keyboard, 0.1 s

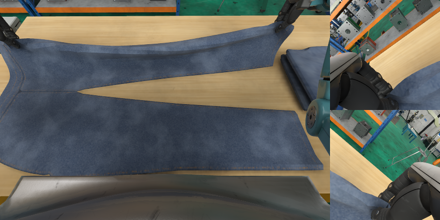R 392 309 480, 1 99 14, 7 -14 99, 0, tips 16 35 125, 22 49 125, 3 47 124. L -516 333 429, -3 99 12, 29 13 -95, 0, tips 15 -34 125, 22 -49 125, 5 -49 125. Base. Head 0 63. Camera 440, 0 89 45, 100 0 0

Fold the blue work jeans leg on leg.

-
